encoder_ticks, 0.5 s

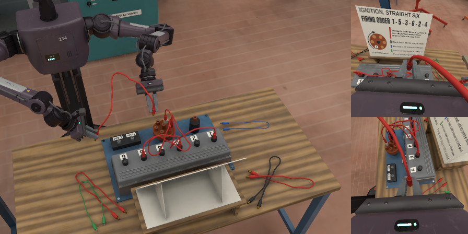R joints 109 23 -114 85 -34 30 -97, 563 65 301, 3 64 -77, 100 -7 -1, 14. L joints 55 70 -29 113 -71 -24 -68, 595 321 405, 79 -9 -61, -9 -100 3, 14. Torso joints 800. Base. Camera 1625 47 1590, -61 22 -76, 33 94 1
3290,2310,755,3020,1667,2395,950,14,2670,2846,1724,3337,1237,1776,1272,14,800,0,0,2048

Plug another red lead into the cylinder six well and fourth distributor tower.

3052,2171,793,2725,1877,2463,860,0,2591,2950,1731,3357,1320,1741,1303,0,800,0,0,2048
